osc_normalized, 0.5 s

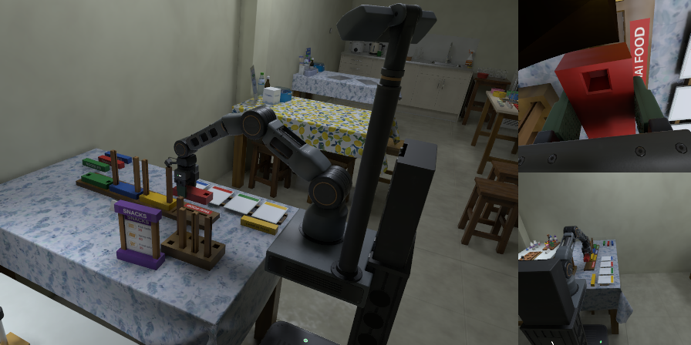R 630 -29 130, -1 0 -100, 4 -100 0, 55. Base. Camera -141 1045 839, 36 -83 -42, -90 -43 8

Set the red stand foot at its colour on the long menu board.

[0.028, -0.041, -0.377, -0.004, 0.001, -0.040, 0.05, 0.000, 0.000, 0.000]
